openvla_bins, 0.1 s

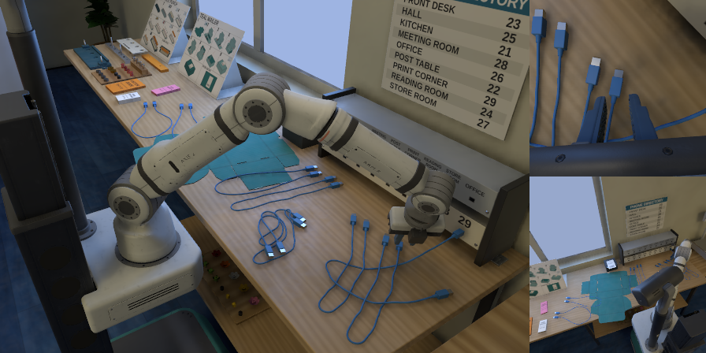R 334 149 1044, 3 53 85, 100 5 -6, 25. Base. Camera 745, 0 -84 -55

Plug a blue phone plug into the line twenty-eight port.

129 127 132 124 132 132 57 128 128 128
